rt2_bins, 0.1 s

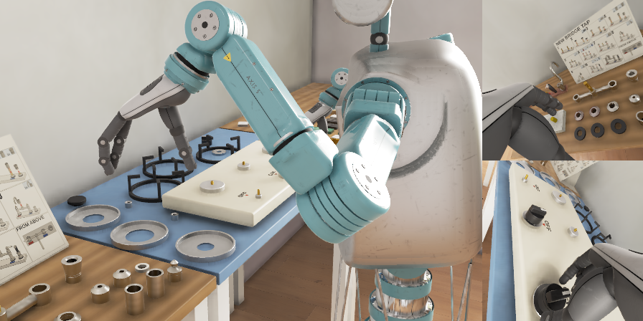R 284 -442 80, 0 0 -100, 85 53 0, 30, tips 15 16 124, 15 78 125, 7 44 74. L 389 488 341, 0 0 -100, -97 -25 0, 96, tips 15 12 123, 21 -106 124, 4 -106 125. Base. Camera 42 1247 628, 25 -91 -33, -97 -26 -2

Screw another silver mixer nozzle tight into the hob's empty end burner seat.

0 128 128 132 128 128 128 175 128 128 128 128 128 128 128 128 128 128 128 128 128 128 128 0 128 128 128 128 128 128 128 128 128 128 128 128
